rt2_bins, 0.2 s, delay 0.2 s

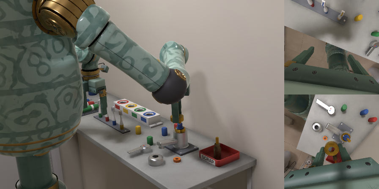R 448 -168 146, 1 0 -100, 83 55 1, 43. L 358 171 128, 0 0 -100, 0 -100 0, 110. Base. Camera -538 -1107 669, 63 71 -31, 73 -68 -7

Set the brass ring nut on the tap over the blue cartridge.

0 140 137 130 128 129 208 178 128 128 128 128 128 128 0 128 128 128
